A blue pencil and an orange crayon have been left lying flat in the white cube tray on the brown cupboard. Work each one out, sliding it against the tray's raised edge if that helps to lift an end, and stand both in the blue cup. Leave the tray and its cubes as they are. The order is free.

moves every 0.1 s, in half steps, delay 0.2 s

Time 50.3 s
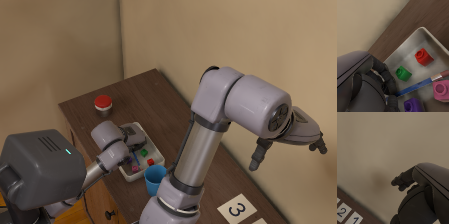C547 R554668385500600502581499558096t515488623i526605624m505606625r484606622l460602603e494682340 L476810498487597522423504437000t515463608i521448610m505456564r488458558l472460552e409805430

L510442490513520496500m500500502
L513444487517528494500t500498500
L514448486520532492500
L514450486520534492500
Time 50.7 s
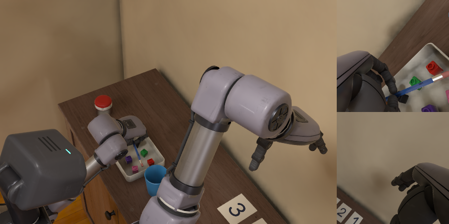C547 R554668385500600502581499558096t515488623i526605624m505606625r484606622l460602603e494682340 L478798497491595530417510445000t516463608i521447609m505456567r488459560l473461554e411803432

L514448486520534492500
L514448486520534492500
L514450486520534492500
L513454484520534492500i500504498
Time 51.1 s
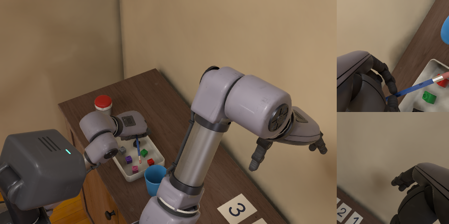C547 R554668385500600502581499558096t515488623i526605624m505606625r484606622l460602603e494682340 L482787495505590544407521469000t515463608i521447609m505456567r488459560l473461554e407802434

L513460482520534492500t501497499
L513472479520534492500m500500499r500500499l500500499
L514480475520534492500t501496498i500505497m500500498r500499499l500499499
L513490473520532492500r500499498
